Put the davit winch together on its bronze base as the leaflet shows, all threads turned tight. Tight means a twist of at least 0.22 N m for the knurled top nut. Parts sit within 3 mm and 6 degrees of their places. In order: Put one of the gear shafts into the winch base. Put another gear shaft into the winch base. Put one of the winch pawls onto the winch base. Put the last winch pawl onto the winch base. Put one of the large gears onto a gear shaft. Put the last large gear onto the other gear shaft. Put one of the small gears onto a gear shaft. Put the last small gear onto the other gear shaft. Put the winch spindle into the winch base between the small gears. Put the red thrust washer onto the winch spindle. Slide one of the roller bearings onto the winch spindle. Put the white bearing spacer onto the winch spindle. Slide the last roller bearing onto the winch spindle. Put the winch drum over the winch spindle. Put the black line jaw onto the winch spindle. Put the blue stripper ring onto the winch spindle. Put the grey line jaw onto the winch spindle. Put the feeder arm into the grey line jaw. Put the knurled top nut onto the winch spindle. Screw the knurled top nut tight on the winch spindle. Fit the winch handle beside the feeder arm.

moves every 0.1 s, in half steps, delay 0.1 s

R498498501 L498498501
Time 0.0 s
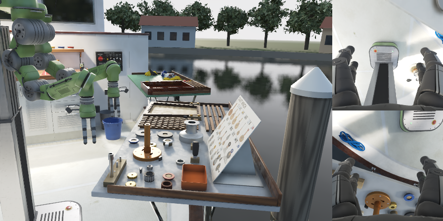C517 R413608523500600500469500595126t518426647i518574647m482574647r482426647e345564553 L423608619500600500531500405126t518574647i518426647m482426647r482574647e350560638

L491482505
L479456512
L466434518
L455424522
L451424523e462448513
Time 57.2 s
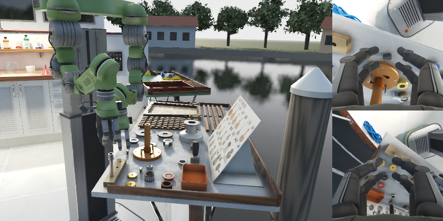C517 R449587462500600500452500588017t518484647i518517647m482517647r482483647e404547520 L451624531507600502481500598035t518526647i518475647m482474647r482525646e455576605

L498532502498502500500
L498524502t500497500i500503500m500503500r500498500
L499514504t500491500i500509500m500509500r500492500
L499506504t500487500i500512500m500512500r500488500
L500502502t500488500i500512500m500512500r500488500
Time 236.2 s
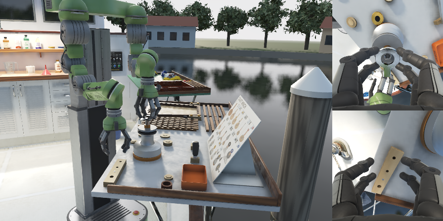C517 R448613499500600500594500533053t518466647i518534647m482534646r482466647e400557560 L479586530500600500579500439032t519524645i518476646m482476646r482525646e463541603

L499524504
L499548504500502500500
L499544504
L500524502
L502512502
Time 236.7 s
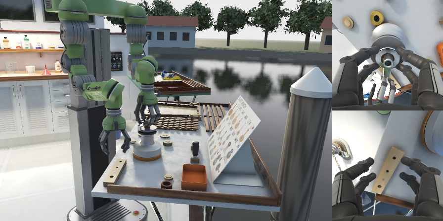C517 R448613499500600500594500533053t518466647i518534647m482534646r482466647e400557560 L479594530500600500579500438032t519524645i518476646m482476646r482525646e463545604

L499512504
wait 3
Lt500490497i500515495m500515495r500484495
Lt500497499i500505499m500505499r500495499
Lt500501500i500499500m500499500r500501500
Lt500501500i500499500m500499500r500501500
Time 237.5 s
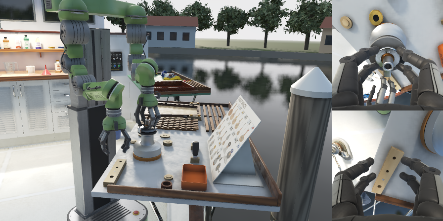C517 R448613499500600500594500533053t518466647i518534647m482534646r482466647e400557560 L479596530500600500579500438033t519525646i518475646m482475646r482525646e463546604

Lt500501500i500498500m500498500r500501500
Lt500502500i500498500m500498500r500502500
Lt499506500i500494500m500494500r500505500
Lt499507500i500493500m500493500r500507500
Li500492501m500492501r500507501
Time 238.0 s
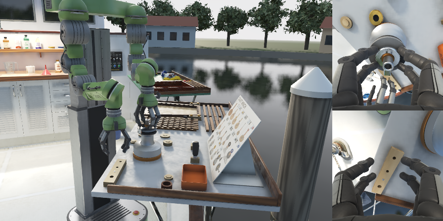C517 R448613499500600500594500533053t518466647i518534647m482534646r482466647e400557560 L479596530500600500579500438043t519530646i518471646m482471646r482529646e463546604

Lt500502501i500493501m500493501r500506501
L501498504500498500500t500501501i500494501m500493501r500506501
L511484514500494500500
L525470529500490500500
L544474556500482500500i500501500m500502500r500499500
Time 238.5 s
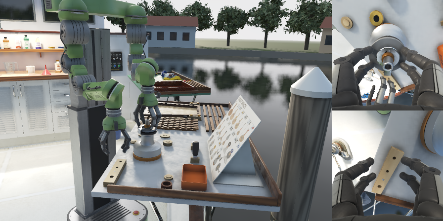C517 R448613499500600500594500533053t518466647i518534647m482534646r482466647e400557560 L481594531500600500580500441055t518534647i518463647m482462647r482537647e464546606

L558494577500476500500i500503500m500503500r500497500
L553528584500472500500m500504500
L532558576500470500500
L498584553502470500500e488544549
L472596529502472500500
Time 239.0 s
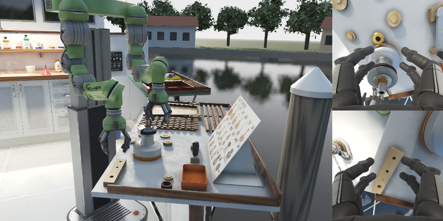C517 R448613499500600500594500533053t518466647i518534647m482534646r482466647e400557560 L491600549500600499592500461053t518534647i518465647m482465647r482535647e464554621

L458596514500474500500
L463586511500478498500
L476564510500484500500
L489542506
L497518504498496500500
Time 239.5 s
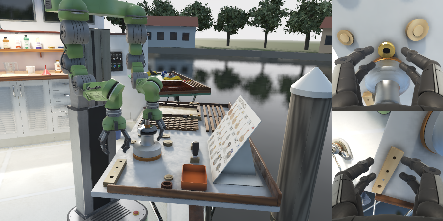C517 R448613499500600500594500533053t518466647i518534647m482534646r482466647e400557560 L484620552500600501598500478053t518534647i518465647m482466647r482535647e461562625

hold
hold
hold
L498518500t500498500i500503500m500502500r500498500
L496536499500502502500t500496499i500506499m500506499r500494499
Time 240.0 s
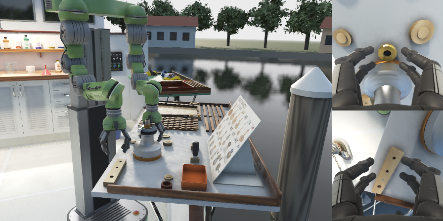C517 R448613499500600500594500533053t518466647i518534647m482534646r482466647e400557560 L483623552500600500598500480053t518534647i518465647m482466647r482535647e461563626

L498538502t500499500i500502500m500502500r500498500
L500528502t500496499i500506499m500506499r500494499
L499516504t500498500i500502500m500502500r500498500
Lt500493500i500507500m500507500r500493500
Lt500489501i500511501m500511501r500489501
